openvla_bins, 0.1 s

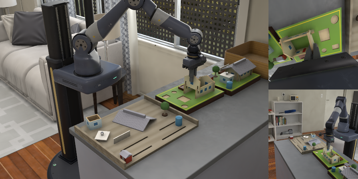R 299 -53 1654, 3 89 45, -77 31 -55, 5. Base. Camera 822, -3 -89 -44

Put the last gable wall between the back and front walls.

128 130 129 128 128 128 0 128 128 128
